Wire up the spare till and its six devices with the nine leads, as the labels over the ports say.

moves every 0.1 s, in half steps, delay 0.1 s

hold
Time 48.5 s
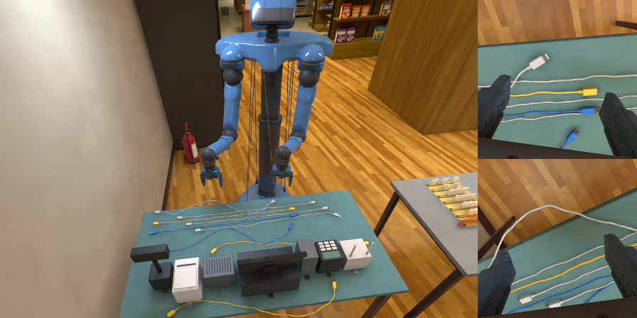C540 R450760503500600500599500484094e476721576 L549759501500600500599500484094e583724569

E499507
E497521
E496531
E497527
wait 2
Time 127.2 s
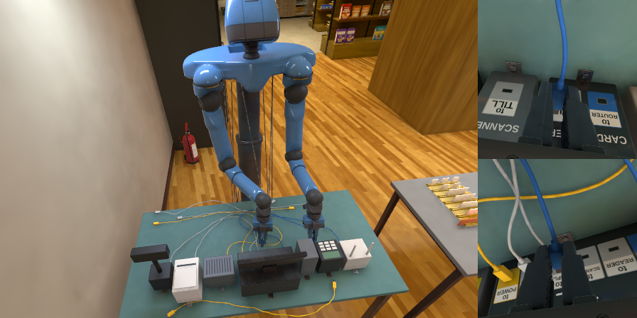C540 R519779419497593463600501492014e475722506 L580779420500593463600500500015e569724521

R514498500500496500500
hold
hold
hold
B500501500
R500500500 B501507504
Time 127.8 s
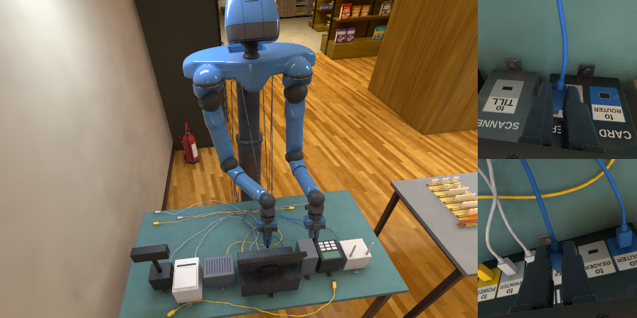C540 R523779418498593463600500496014e477721504 L581779419499593462600500497015e569724520

B501519510
R504500500500500500500 B502532516
B503543521
B503550525
B503552526
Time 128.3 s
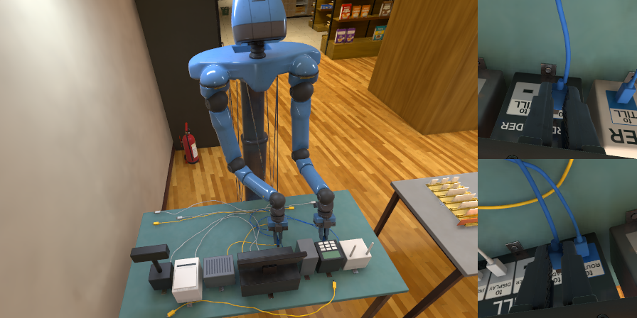C540 R541779419501593463600499501014e492721504 L598779423501593462600499501015e583724524

B503549525
B503542522
B502533517
B501521511
hold
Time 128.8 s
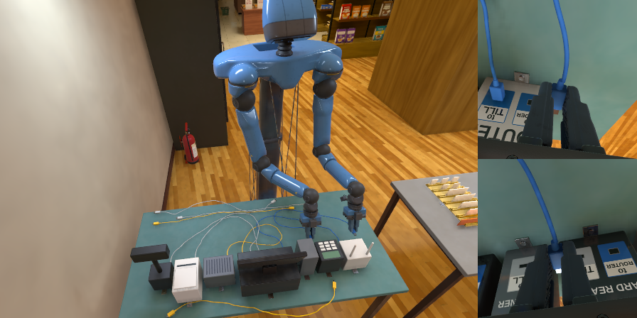C540 R580779425503593463600501510014e522721504 L637779434503593462599501510015e611724532

hold
hold
hold
hold
hold
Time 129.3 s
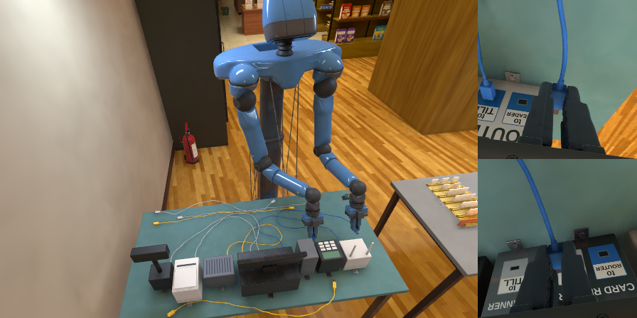C540 R581779425504593463599500510014e523721504 L638779434505593463599500511015e613724533

hold
hold
hold
hold
hold
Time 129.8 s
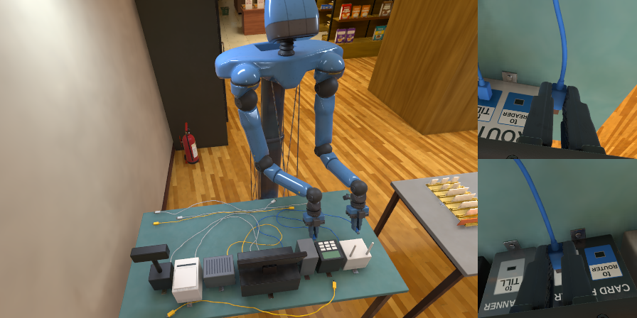C540 R582779425504593463599500511014e524721504 L639779435504593462599500511015e613724533

hold
R504500501 L506500493
R506500502 L510500486
R504498501 L508498484
R502498501 L505498487
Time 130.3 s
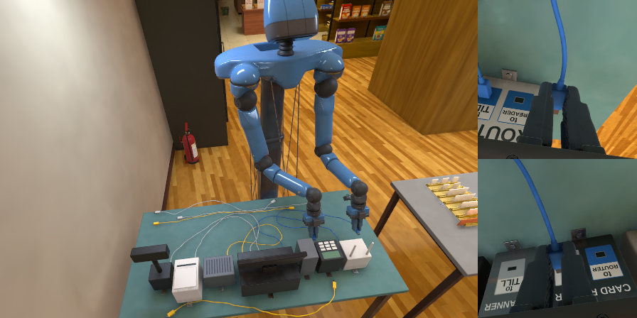C540 R582779425504593463599500510014e524721504 L640779433504593463599500511015e614724531

hold
R499500502 L501500498
hold
hold
hold
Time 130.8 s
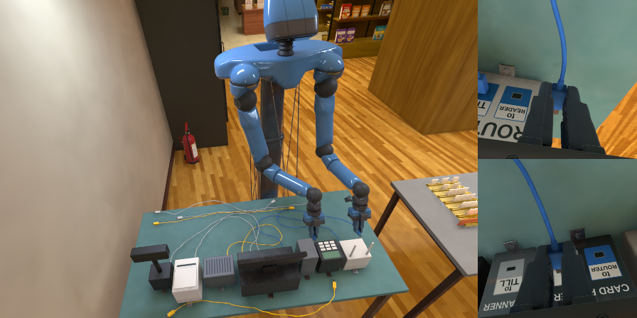C540 R583779425504593463599500510014e524721504 L640779431504593463599500511015e614723530

hold
R516504500 L485504496
R535510499 L467510491
R552518497 L450518485
R562524493 L443526479
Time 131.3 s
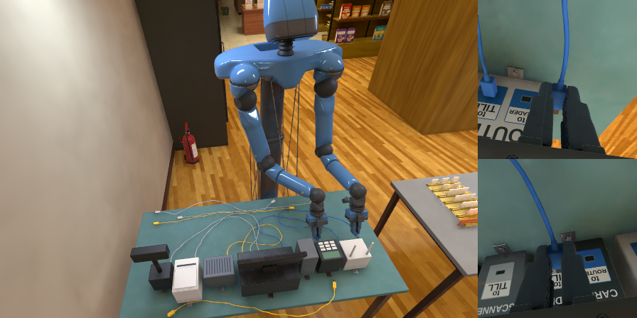C540 R588781425504593463599500510014e527720502 L635781430504593463599500511015e613723529

R547528487 L460530477
R523528481 L481528477
R509518480 L495518480
R503504482 L501504482
R500498484 L502496484
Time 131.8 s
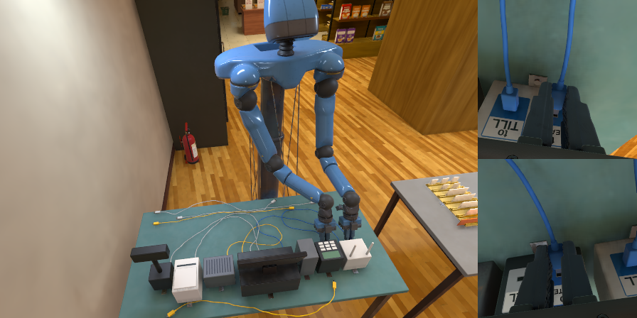C540 R597787421504593463599500510014e536714495 L628787424504593463599500511015e612722524

R501496482 L502494484
R503496480498498499500 L502494478
R505496474 L503496472
R506500470496500499500 L504498470
R505502464 L505502464494500498500
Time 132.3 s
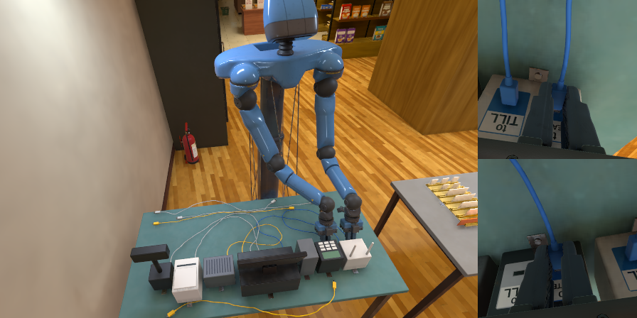C540 R597787418504593464599500511014e539711492 L629787421504593465599500511015e613719519

R507506458494500498500 L507506458492500500500
R506508460494500498500 L506508454
R507508458
L507510456
hold
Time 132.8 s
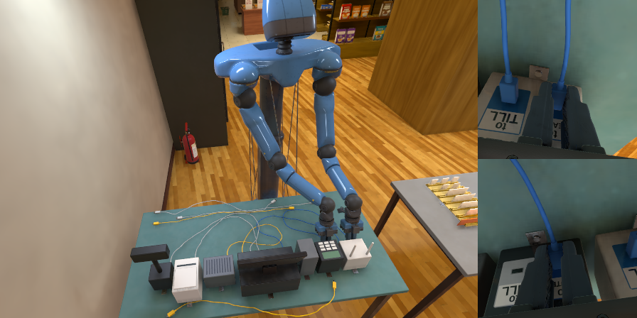C540 R597787417504593463599500511014e541709489 L629787420504593465599500511015e614718515

hold
R508512453 L507512450
R508512446 L506514444490498499500
R508514444
hold
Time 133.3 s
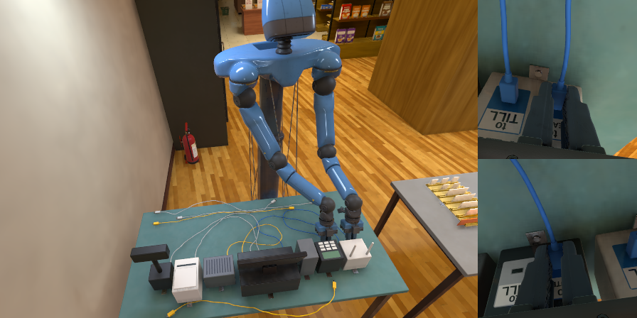C540 R597787417504593463599501511014e542708488 L629787420504594465599500511015e614717514

R508510454 L506512454
R507508465 L505508464492500500500
R504504478499500498500 L504504478
R502500492 L501500490494500498500
R501498498498500499500 L499498496
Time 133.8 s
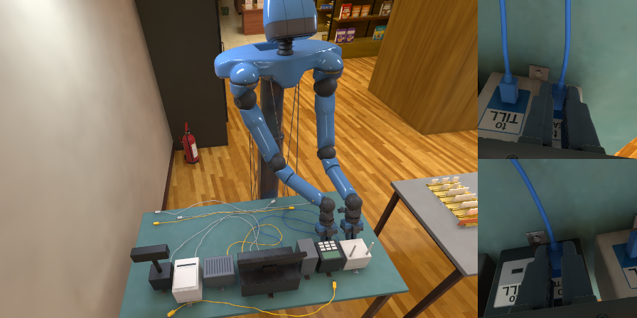C540 R597787417504593464599500511014e540710490 L629787420504594465599500511015e613719517

R499496502 L498498499496500501500
R499496502 L498496499
hold
hold
R499496504500500500500 L498496501
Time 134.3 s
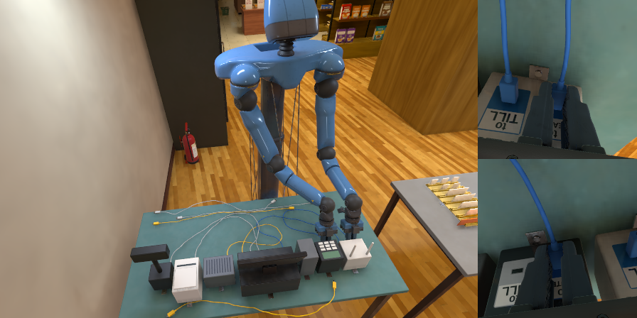C540 R597787417504593463599500511014e538712492 L629787420504593465599500511015e613720519

hold
R498496506500500500514 L499496504496500499514
hold
hold
R500496506
hold
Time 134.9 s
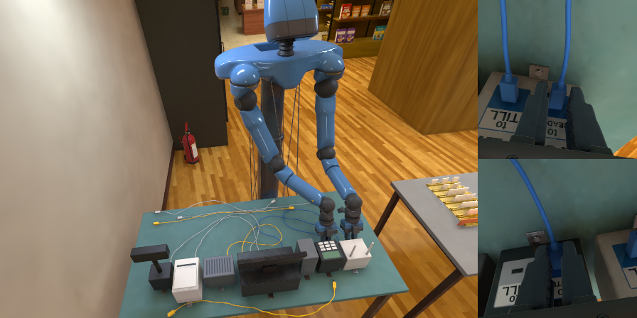C540 R597787417504593463599500511014e538712492 L629787420504593464599500511029e613720519

L499500502
hold
hold
hold
hold
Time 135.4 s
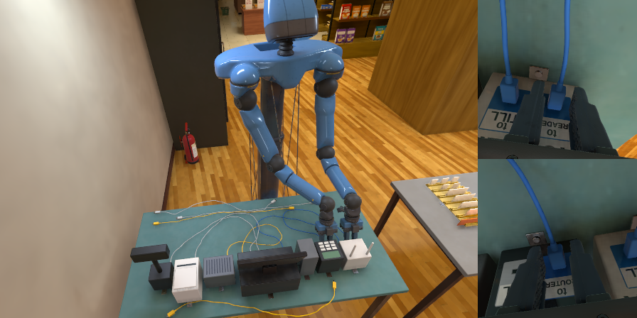C540 R597787418504593463599500511028e538712492 L629787421504593463599500511029e613720520

hold
hold
hold
L499500502
hold
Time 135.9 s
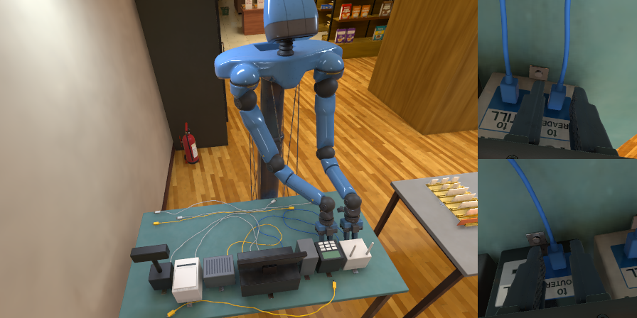C540 R597787418504593463599500511028e538712492 L629787421504593463599500511029e613720520

hold
hold
R500484508 L500486506
R496468515 L498474514
R481454526500504500500 L495458526500496500500
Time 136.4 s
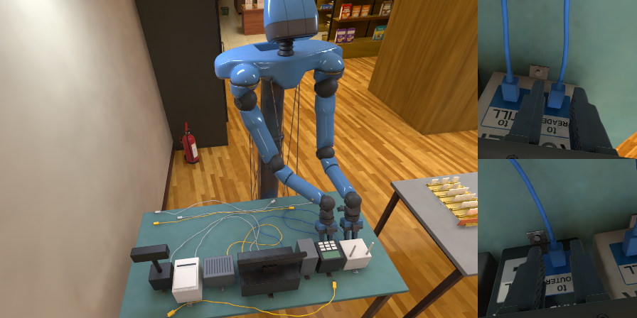C540 R597785419504593463599500511028e538713493 L629785422504593463599500511029e612720521

R458448533500510500500 L491450535500492500500
R428468531500518500500 L482464539500482500500
R400492526500524500500 L471486538500474500500
R389502521500526500500 L471498534500470500500
R388504518500526500500 L471502532500468500500
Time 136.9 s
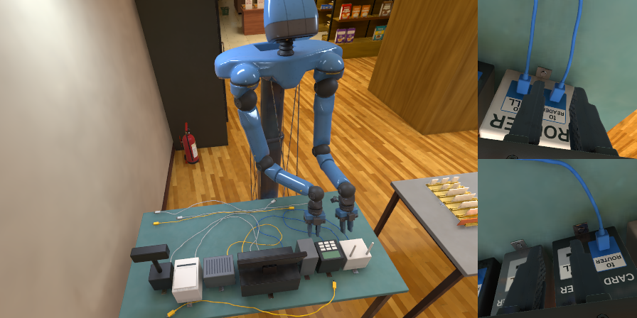C540 R579777426499593463600500496028e525721503 L624777431510593464596500526029e610724531

R390504519500526500500 L471502532500468500500
R391504521499526502500 L471502532500468500500
R391504521499526502500 L471502534500468500500
R391504521500524500500 L471504534500468500500
R390502519500524500500 L471504534500468500500
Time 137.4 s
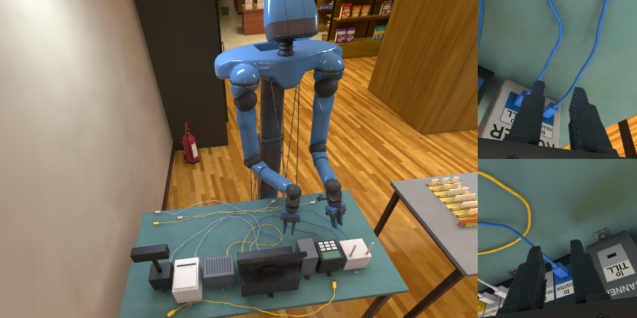C540 R548778432490593464596499472028e509726517 L616777440521593468584500555029e607725538

R390502519499524502500 L471502534502468501500
R392502517499524502500 L471502534500468500500
R393504515499524502500 L471504534500468500500
R390504517499524502500 L471504534500468500500
R390502517499524502500 L471502534500468500500
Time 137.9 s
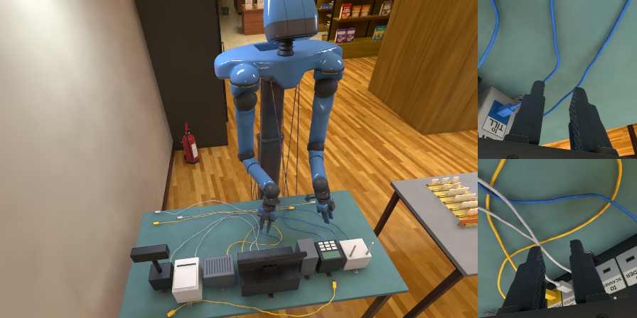C540 R518779437482593467587500451028e501726530 L608778449529593476563500578029e605726542

R390502517500522500500 L471502534501468502500
R391502515500522500500 L471502534502468501500
R391502515501522502500 L468502535500468500500
R390502517501522502500 L468502535500468500500
R390502517499522502500 L471504534500466500500
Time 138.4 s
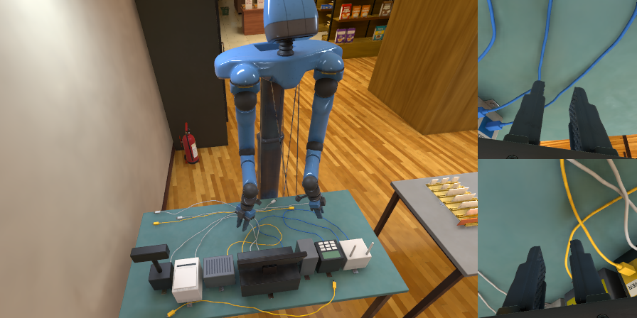C540 R488779441476593472575500434028e502726537 L599779459535593486536500593029e604726543

R392502519499520502500 L471504534500466500500
R391502521499520502500 L468502535500468500500
R393502524499520502500 L468502535500468500500
R393502530499520502500 L469502533502468501500
R395502537501522502500 L469502533501468502500
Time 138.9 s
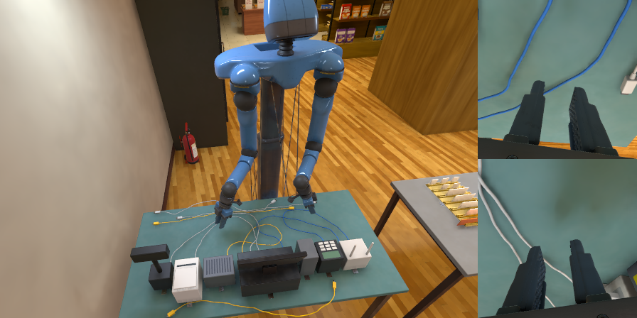C540 R458780448471593477561499421028e506726535 L591780469538592498506500600029e602726543

R398502542501522502500 L468502535499468502500
R399502546499522502500 L468502537500468500500
R399502548500522500500 L468502537500468500500
R399502548502524501500 L468502535500468500500
R399502548501524502500 L467504533500468500500
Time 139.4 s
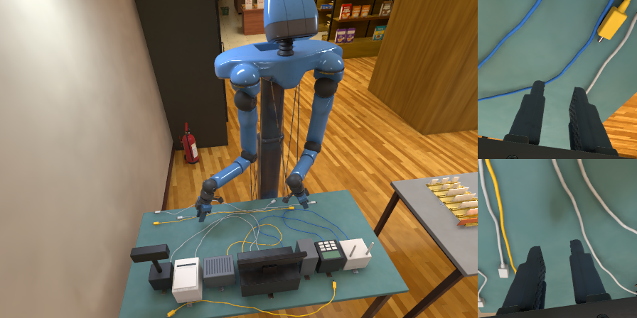C540 R430781460467593484543499410028e505726529 L582780478536593509475501597029e601726542

R399502548499524502500 L467504533499468502500
R399502546500526500500 L467502533497470503500
R402502545502526501500 L470502529495472505500
R414500537501522502500 L475502524497476505500
R428500531499518502500 L478502521497482505500
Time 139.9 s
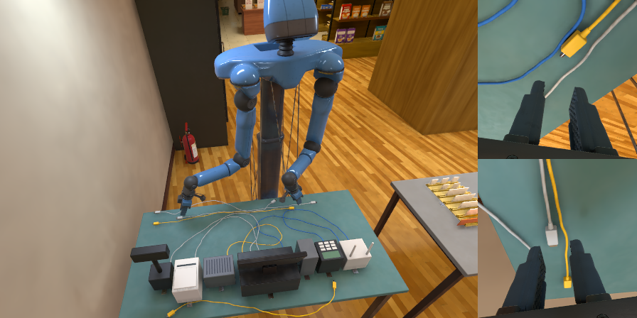C540 R403782473464593492520500402028e494726521 L573781487531594516449502586029e600726543

R449500522500514500500 L486502515497486503500
R470498513502510501500 L492500508499492502500
R486498507 L495500503499496502500
hold
L502500501500500500500
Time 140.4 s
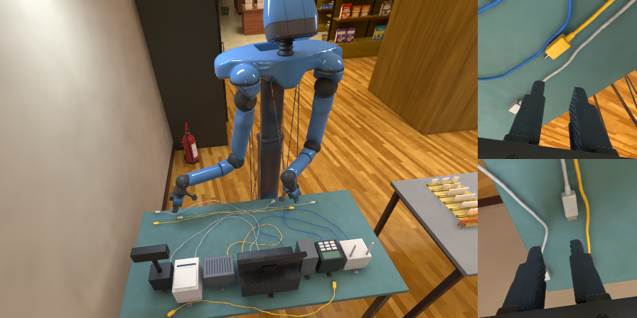C540 R394782478463593496511500401028e486725517 L570782490527595517441502581029e601726545

hold
hold
hold
B499498500
B496493500
R498500499 B492484500
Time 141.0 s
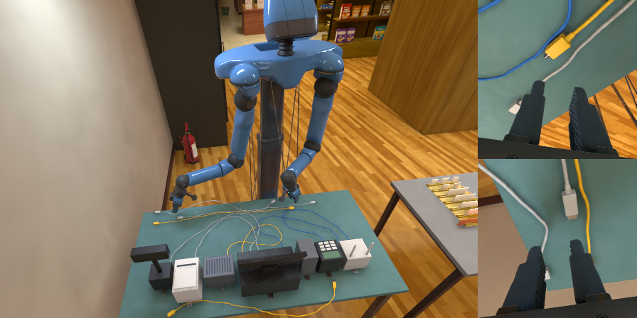C540 R393781478463593496511501401028e486725517 L570782490527595517441502581029e600726545

B488476500
L491498502 B485470501
B483467500
B482466500
B483468500
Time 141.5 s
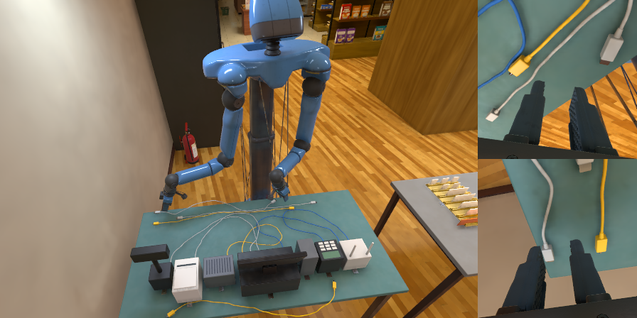C540 R376782481463593496511501401028e471725521 L553782493527595517441502581029e586726548

B485471501
B488477500
B491483500
B496491500
hold
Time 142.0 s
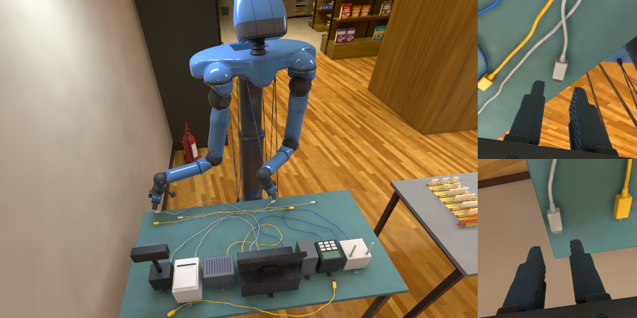C540 R362782485463593496511500401028e455725524 L538782497527595517441502581029e570726552

hold
hold
hold
hold
hold
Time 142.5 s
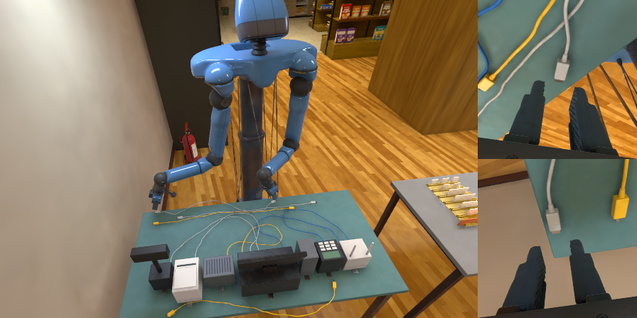C540 R363781484463593496511501401028e455725524 L539782497527595517441502581029e569726552

hold
hold
hold
hold
R488508499500502500492 L502506501500500500492
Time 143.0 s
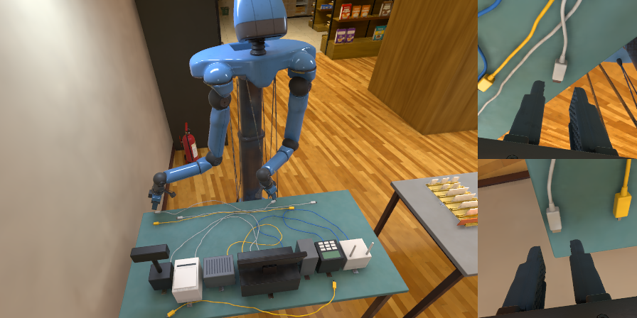C540 R362782484463593496511501401028e454725524 L538782497527595517441502581029e569726552

R473522499 L501514502502500499500
R464540497500504500500 L501522504505500497500
R464552495 L503530503505502495500
R486550498498502499500 L505536503505502495500
R512538501 L505536503505500497500
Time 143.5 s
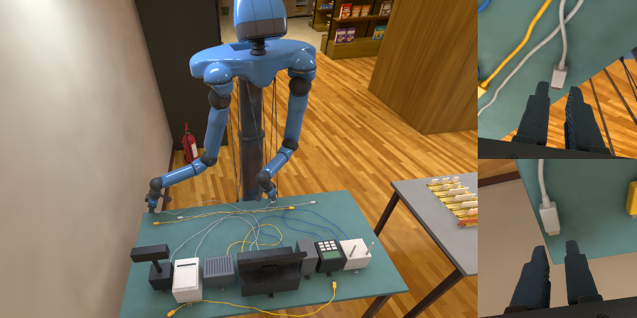C540 R354791484463593497509501400020e447723521 L539788497530593520442501581021e568726551

R531520502 L503532503
R536506503 L502526501
R534500505 L502518501
R526500503 L500510500
R514500502 L498504499
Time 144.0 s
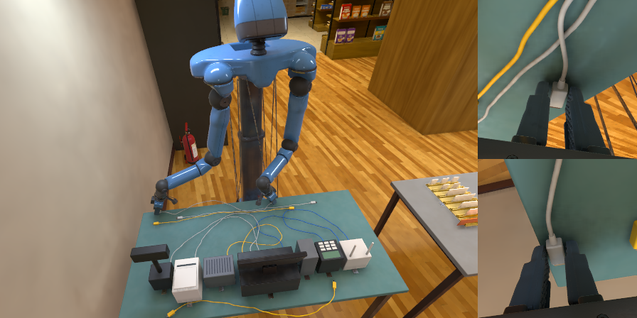C540 R362795484463593497509500400020e452724523 L540795498530593522441500581021e567725549

hold
hold
R500500500500500500480 L500500500500500500480
hold
hold
hold
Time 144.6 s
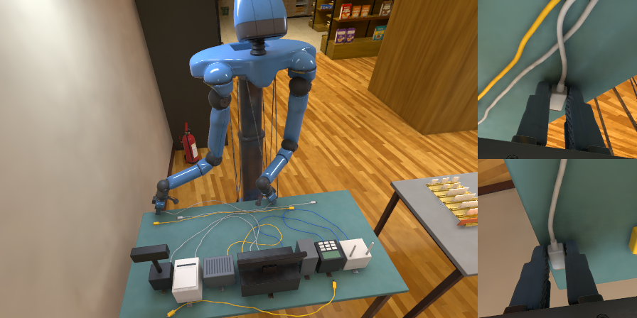C540 R363795484463593497509500400020e454724524 L540795498530593522441500581021e567725549

hold
hold
hold
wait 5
R501484502 L496482501
R505464503 L494464500500502500500
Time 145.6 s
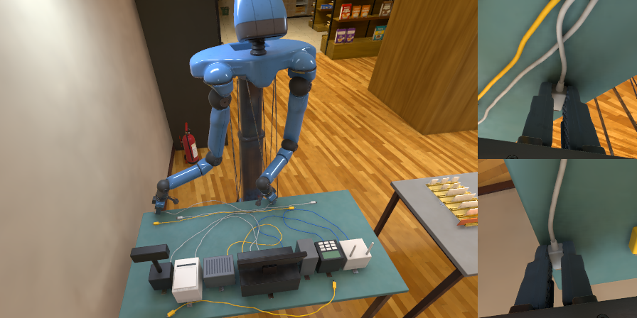C540 R364795485463593497509500400014e454724524 L540795498530593522441500581015e567725549

R518444503500496500500 L498444491498510501500
R534434497500492500500 L509434482496518501500
R558444476500484500500 L524448471498526499500
R581466457502474501500 L535472462502534499500
R592486450502470501500 L541486455503538497500
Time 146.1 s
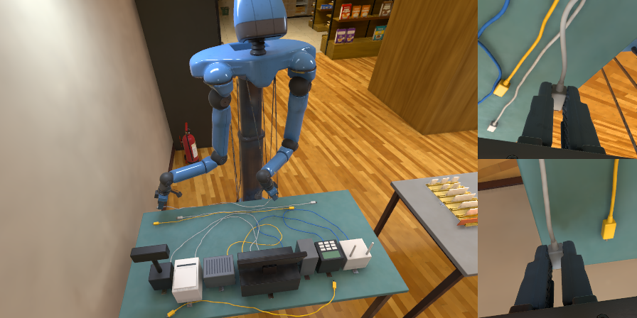C540 R373781481463593493518500402014e461726527 L542781493532593515455501589015e568726550

R594496448500470500500 L541492453503538497500
R595500446499470498500 L539496452501536498500
R595500446499470498500 L539498454500536500500
R596500449500470500500 L538500456500538500500
R596500449500470500500 L539498454498538499500
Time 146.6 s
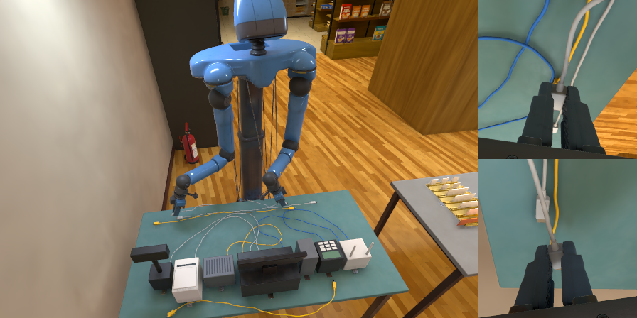C540 R399779467466593484545501411014e473726535 L553780480537593505489499599015e569725548

R596500449499472498500 L539498454498538499500
R598502449499472498500 L537498454500538500500
R598502451498472499500 L537500454500538500500
R599500454500470500500 L537500454498538499500
R600500456501470498500 L536498456498538499500
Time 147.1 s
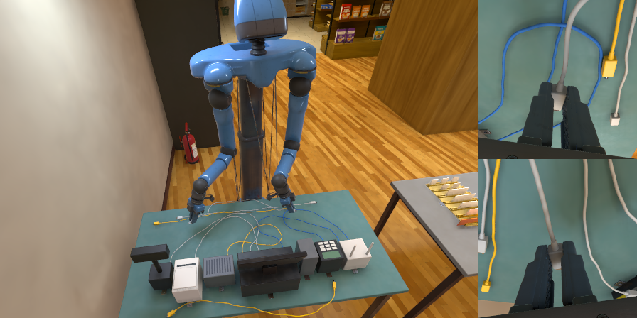C540 R423779455471593476565501424014e475726541 L563780468536593492522500598015e570725547

R602500458499472498500 L536498456500538500500
R603500461499472498500 L536498456500538500500
R603500461501472498500 L536498456500536500500
R603500461500470500500 L536498456500536500500
R603502461500470500500 L536498456498538499500
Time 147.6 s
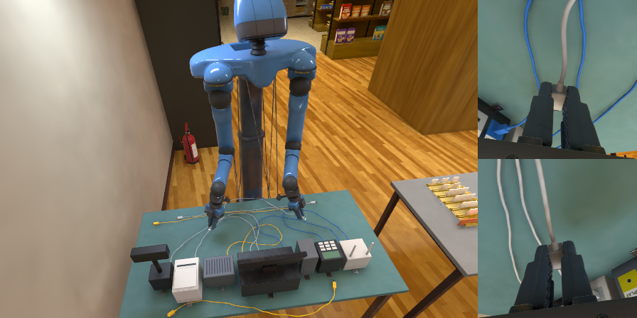C540 R454779443479593469584501446014e472726541 L574779455530593479558500582015e572725546

R603502461499470498500 L534500455498538499500
R603500461499470498500 L536498456500538500500
R603500461501470498500 L536496456500538500500
R604498459501470498500 L534498457500538500500
R604498459501468498500 L534500457500538500500
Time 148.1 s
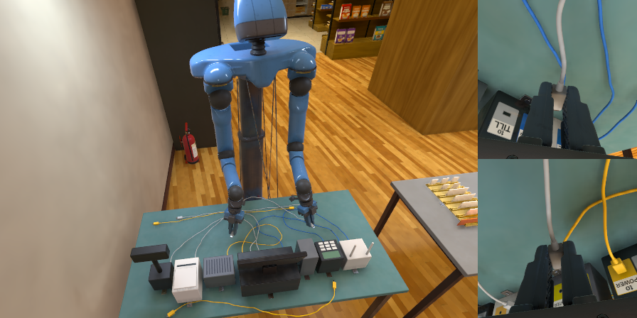C540 R482779432489593464596500472014e471726533 L584779442520593469583500555015e574724541

R603500461500468500500 L534500457500538500500
R603500463500470500500 L534498457498536499500
R598498464501470498500 L533496459498536499500
R585498468501474498500 L530496464501532498500
R569498475499480498500 L524498471501526498500
